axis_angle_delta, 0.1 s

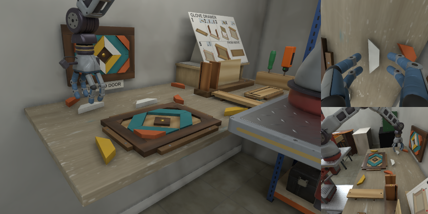R 880 245 50, 0 0 -100, 97 23 0, 60, tips 18 -38 147, 18 38 147, -18 39 147, -18 -38 146. Camera 158 526 287, 71 -62 -34, -64 -76 4

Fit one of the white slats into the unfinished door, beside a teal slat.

position: 0.3 0.0 -0.7; rotation: 0.03 -0.54 -0.84 0.8; gripper: 6.0; thumb: 0.0 0.0 -0.1; index: 0.0 0.0 0.0; middle: 0.0 0.0 0.0; ring: 0.0 0.0 0.0
